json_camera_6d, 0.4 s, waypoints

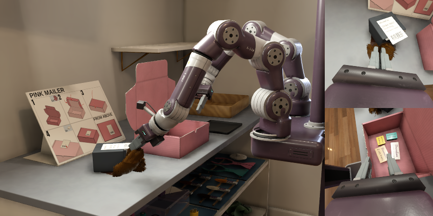R 134 5 1782, -40 80 -46, -83 -10 54, 45. L -93 129 1382, -61 55 58, 60 -17 79, 8. Base. Camera 1303, 0 -98 -19
{"right": {"position": [0.134, 0.005, 1.782], "rotation": [-0.385, -0.597, -0.704, -0.833, -0.103, 0.543], "gripper": 0.045}, "left": {"position": [-0.093, 0.129, 1.382], "rotation": [-0.528, -0.819, 0.224, 0.596, -0.169, 0.785], "gripper": 0.008}, "base": [0.000, 0.000, 0.000]}

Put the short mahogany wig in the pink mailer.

{"right": {"position": [0.134, 0.005, 1.782], "rotation": [-0.383, -0.597, -0.705, -0.836, -0.101, 0.540], "gripper": 0.045}, "left": {"position": [-0.114, 0.109, 1.369], "rotation": [-0.506, -0.826, 0.248, 0.627, -0.155, 0.764], "gripper": 0.007}, "base": [0.000, 0.000, 0.000]}
